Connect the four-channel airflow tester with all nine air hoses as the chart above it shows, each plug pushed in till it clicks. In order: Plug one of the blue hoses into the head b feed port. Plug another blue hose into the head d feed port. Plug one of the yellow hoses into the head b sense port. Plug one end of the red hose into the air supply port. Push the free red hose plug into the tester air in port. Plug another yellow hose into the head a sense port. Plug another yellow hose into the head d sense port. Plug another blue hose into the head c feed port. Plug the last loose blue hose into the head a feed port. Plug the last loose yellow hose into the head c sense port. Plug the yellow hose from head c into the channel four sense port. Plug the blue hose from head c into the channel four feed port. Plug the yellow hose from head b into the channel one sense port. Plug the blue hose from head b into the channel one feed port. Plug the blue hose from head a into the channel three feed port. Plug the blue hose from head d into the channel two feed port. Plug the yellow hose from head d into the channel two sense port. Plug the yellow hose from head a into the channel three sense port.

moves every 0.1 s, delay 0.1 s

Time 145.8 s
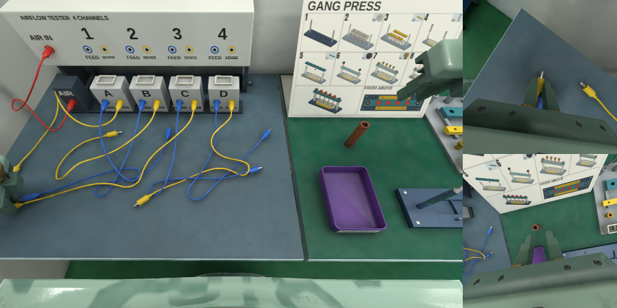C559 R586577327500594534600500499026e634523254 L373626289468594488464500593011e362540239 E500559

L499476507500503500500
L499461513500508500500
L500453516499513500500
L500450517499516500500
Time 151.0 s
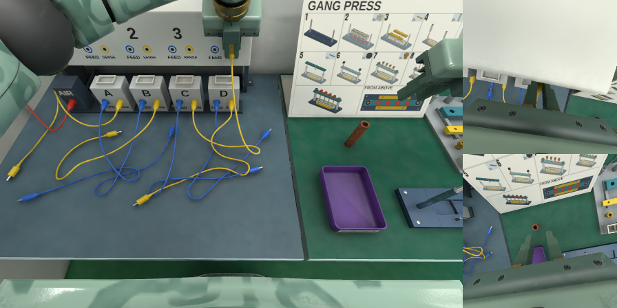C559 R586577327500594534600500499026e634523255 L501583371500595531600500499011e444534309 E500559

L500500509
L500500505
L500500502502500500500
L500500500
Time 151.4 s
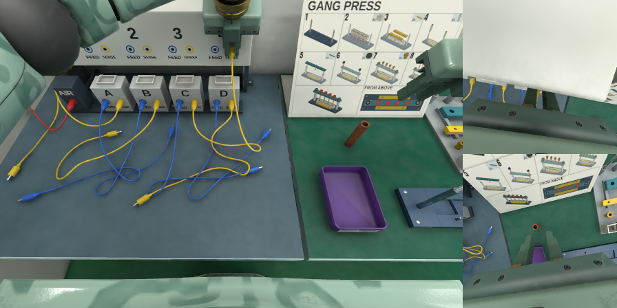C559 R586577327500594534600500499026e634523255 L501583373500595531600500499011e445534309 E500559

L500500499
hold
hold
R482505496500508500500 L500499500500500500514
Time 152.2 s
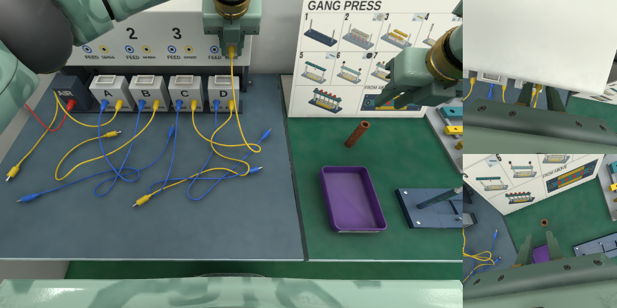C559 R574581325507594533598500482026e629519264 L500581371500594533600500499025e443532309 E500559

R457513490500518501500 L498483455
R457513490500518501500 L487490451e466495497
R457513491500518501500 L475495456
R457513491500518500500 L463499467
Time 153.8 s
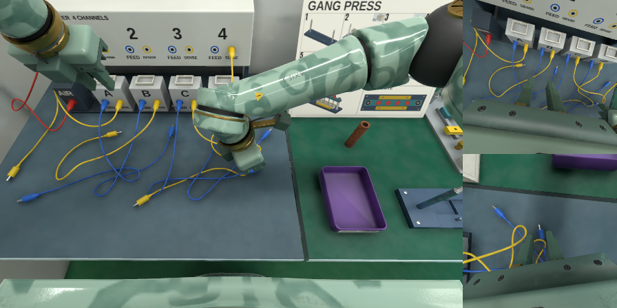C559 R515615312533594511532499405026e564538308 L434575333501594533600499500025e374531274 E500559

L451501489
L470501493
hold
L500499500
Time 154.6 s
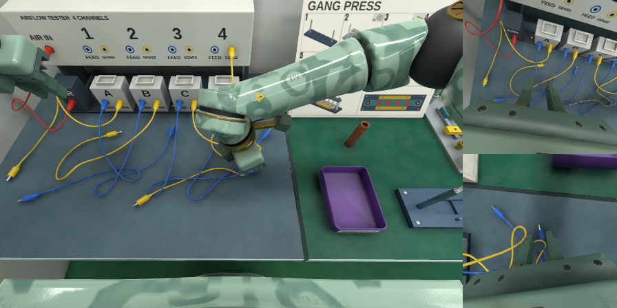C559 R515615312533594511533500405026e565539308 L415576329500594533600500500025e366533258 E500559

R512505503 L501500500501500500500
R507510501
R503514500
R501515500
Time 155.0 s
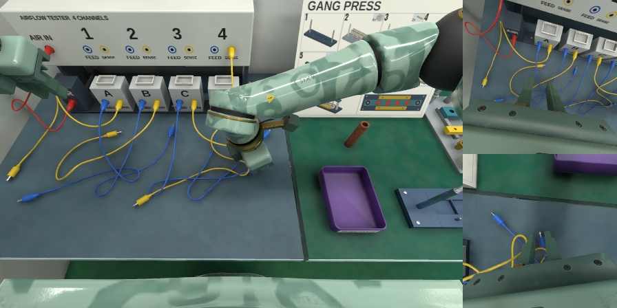C559 R519618313533594511533500405020e568540308 L415576330500594534600500499025e366533258 E500559

R500516499
R498515499 L500499499
R494510498
R490504496
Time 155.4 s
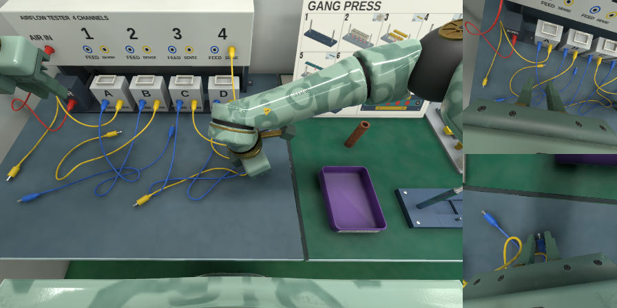C559 R519625313533594511532499405020e567544308 L415576329500594534600500500025e366533258 E500559

R489500495
R491499496
R495500498
R498500499
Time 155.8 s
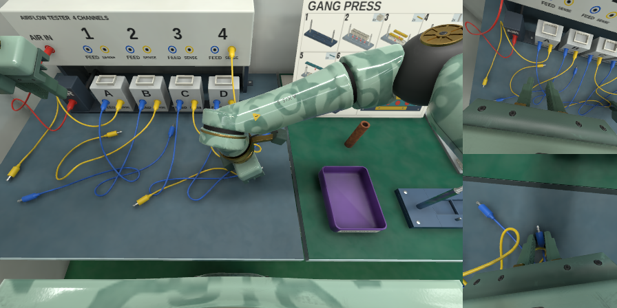C559 R515626312533594511533500405020e563545308 L415576329500594534600500500025e366533258 E500559

hold
hold
hold
hold
R502500498500502500500
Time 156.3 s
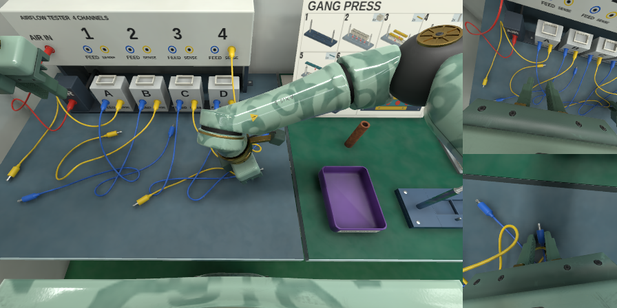C559 R514626312533594511533500405020e563545308 L415576329500594534600500500025e366533258 E500559

R503500497500505500500
hold
hold
hold
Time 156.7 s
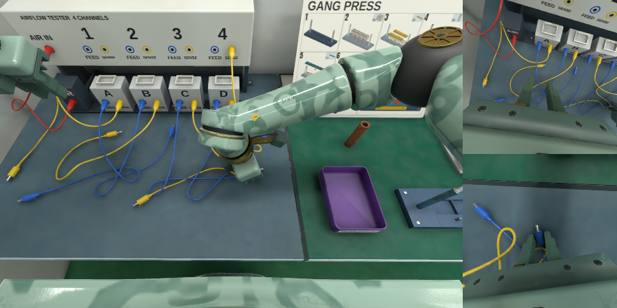C559 R515626311533594509528500404020e563546308 L415576329500594534600500500025e366533258 E500559

R500500499501500500480
hold
hold
hold
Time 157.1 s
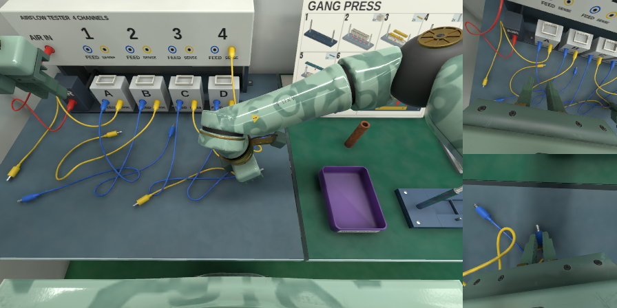C559 R515626311533594510528500404012e563546308 L415576329500594534600500500025e366533258 E500559

R500491500499499500500e503498500
R500476500500497500500
R500463500500493500500
R500458500500487500500
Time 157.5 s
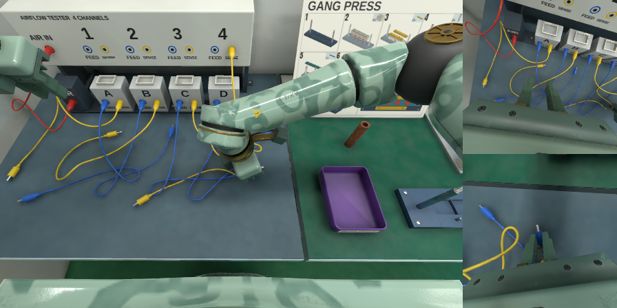C559 R515621311533594511530500405012e564544308 L415576329500594534600500500025e366533258 E500559

R500457501500483500500
R499458502500482499500
R497458504500481499500
R495460508500481500500
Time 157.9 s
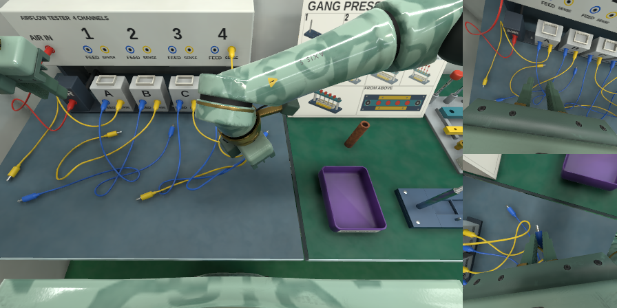C559 R515603312529594518552501414012e567528308 L415576329500594534600500500025e366533258 E500559

R490463515499482500500e502474495
R485469523500482499500e496480496
R481477530500481500500e493485497
R479484533500481500500e491493499
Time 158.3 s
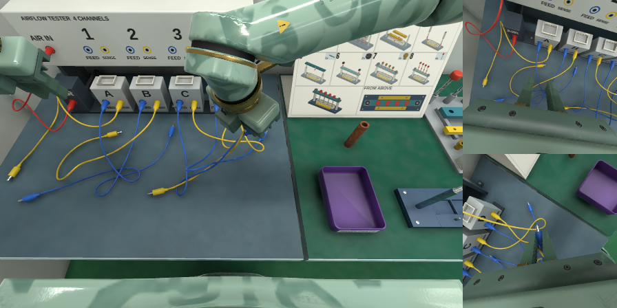C559 R510587318523594525574500432012e567517306 L415576330500594534600500500025e366533258 E500559

R478488536501481500500
R477491537501481500500
R477492537501481501500
R478493536501481501500
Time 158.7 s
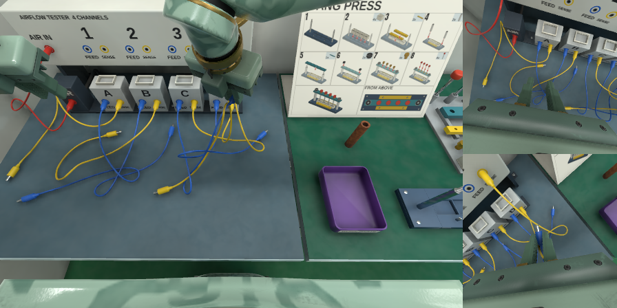C559 R501582333516594530590499456012e562514306 L415576329500594534600500500025e366533258 E500559

R480496538501481501500
R483500540501481500500
R488506540501482500500
R493512542501484501500
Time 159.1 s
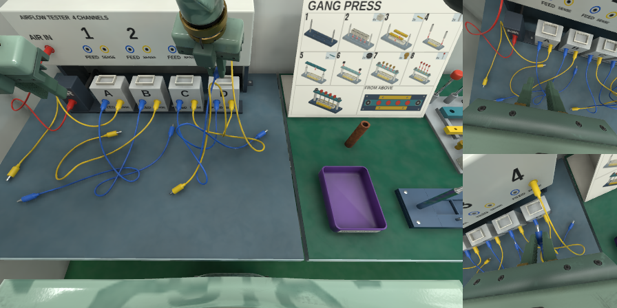C559 R492580350506594533599499483012e556516306 L415576329500594534600500500025e366533258 E500559

R498513533501490501500
R500507516
R500502504501499500500
hold
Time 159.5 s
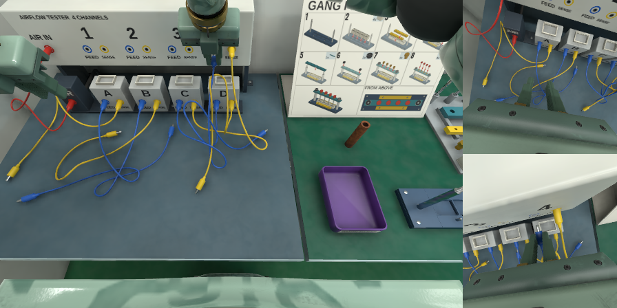C559 R490584363500594534600500499012e551522307 L415576329500594534600500500025e366533257 E500559

hold
R501500499
hold
hold
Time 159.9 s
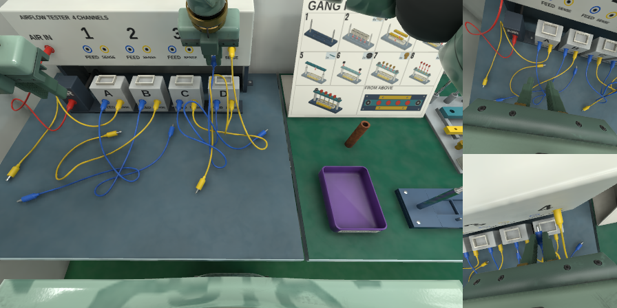C559 R490584363500594534600500499012e551522307 L415576329500594534600500500025e366533258 E500559

hold
R499499506501500500500
R499499511502500500500
R499500511502500500500
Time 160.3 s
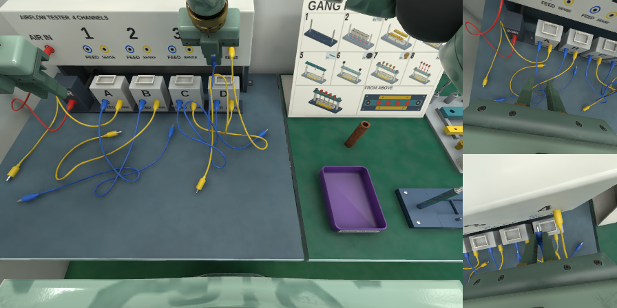C559 R490584364500594535600500499012e551523307 L415576329500594534600500500025e366533258 E500559

R500500509
R500499508
R500499508
R500499510
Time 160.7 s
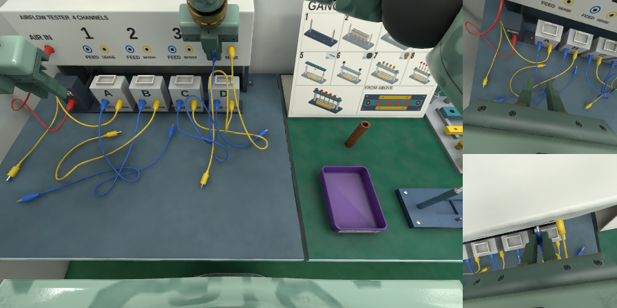C559 R490584368500593536600500499012e548524307 L415576329500594534600500500025e366533258 E500559

R500500511
R500500511
R500500511
hold
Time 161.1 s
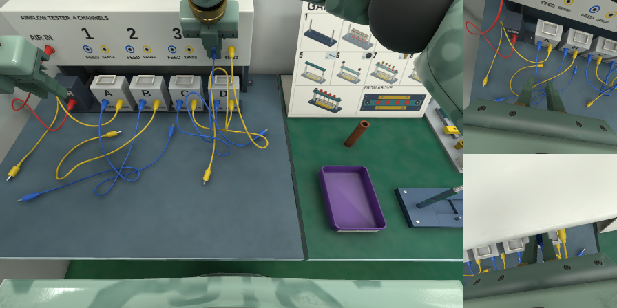C559 R490584372500594535600500499012e545525307 L415575329500594534600500500025e366533258 E500559

hold
R500500504
R500500502
hold
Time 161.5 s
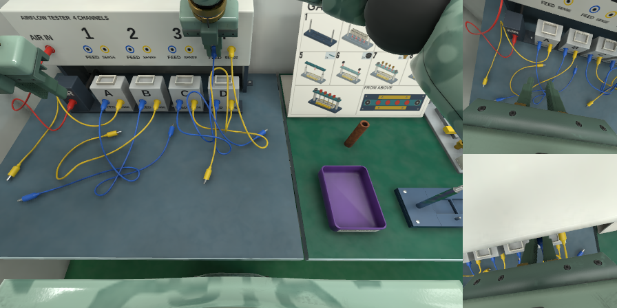C559 R490584372501594535600500499012e545525307 L415575329500594534600500500025e366533258 E500559

hold
R500500502
hold
R500500502501500500514
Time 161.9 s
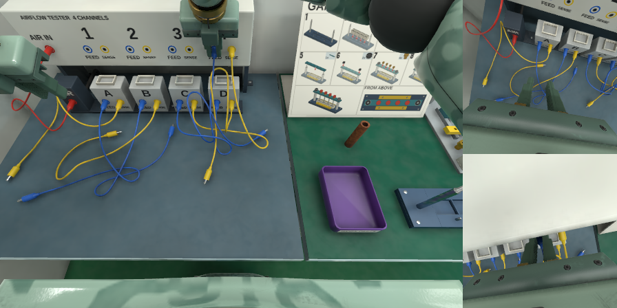C559 R490584372500593536600500499012e546525307 L415576329500594534600500500025e366533258 E500559

hold
hold
hold
R500497498
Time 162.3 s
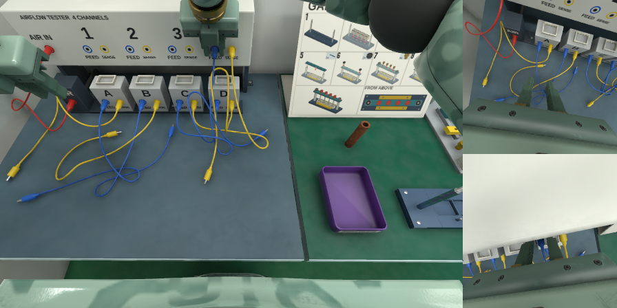C559 R490584372501593536600500499026e546525306 L415576329500594534600500500025e366533258 E500559

R500488491
R500478482
R500478467
R502484455e527480498
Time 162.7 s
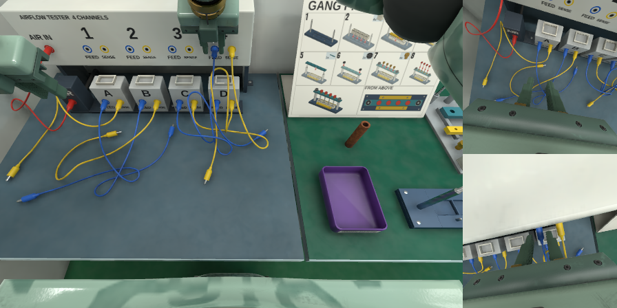C559 R490580368500593537600500499026e549521306 L415576329500594534600500500025e366533257 E500559

R512490452e533486499
R523494456499500500500e538486497
R536498467e544489495
R546500477e549494493
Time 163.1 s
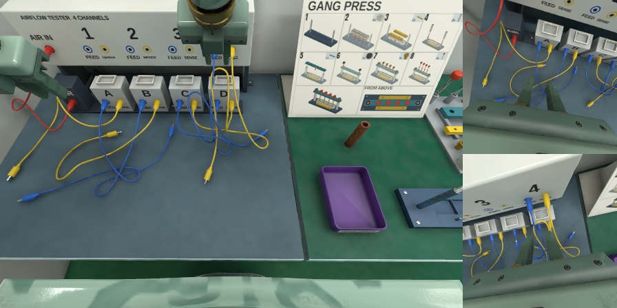C559 R495575350500593537600500499026e563514306 L415576329500594534600500499025e366533258 E500559

R551502484498500500500
R553502488
R553502489
R553502488
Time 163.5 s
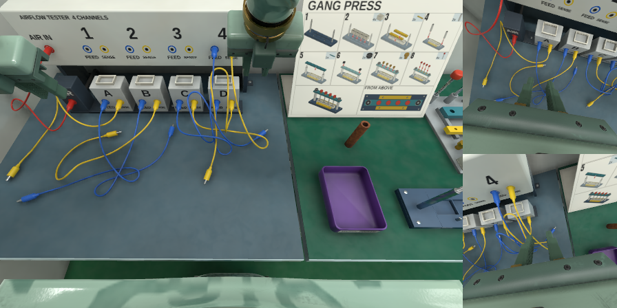C559 R515575342499593536600501499026e584512301 L415576329500594534600500499025e366533257 E500559

R553502489
R552501490499500499500
R553501489
R554502489
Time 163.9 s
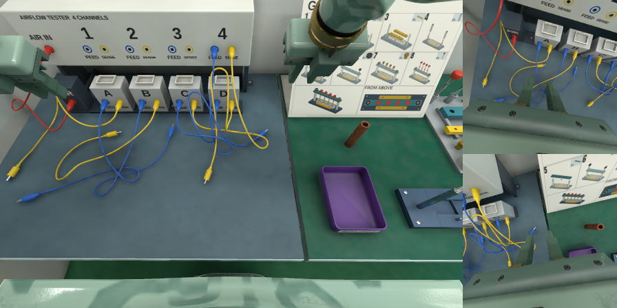C559 R538575337499593536600501500026e604513291 L415576329500594534600500499025e366533258 E500559

R554502489
R552502489
R553501489
R554501489499500499500
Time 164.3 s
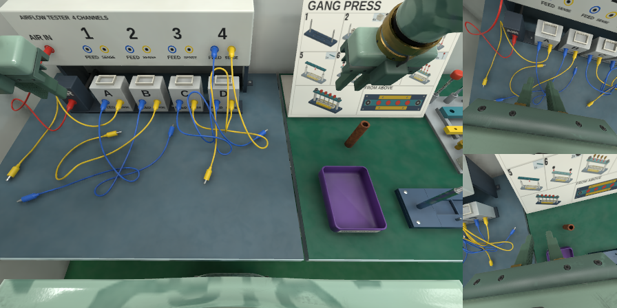C559 R560576333499593536600501500026e622517275 L415576329500594534600500499025e366533258 E500559

R553502489
R549502490
R531501493
R512500497
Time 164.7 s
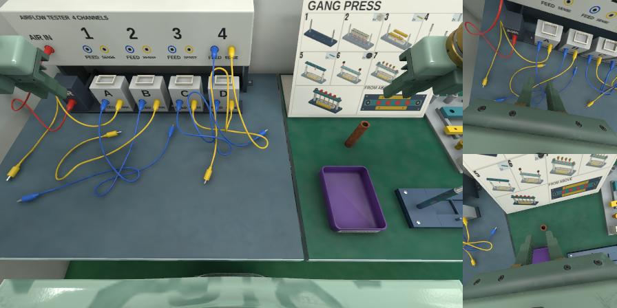C559 R582577328499594535600501500026e633524257 L415576329500594534600500499025e366533258 E500559

R502500500
hold
hold
L502500500500500499500
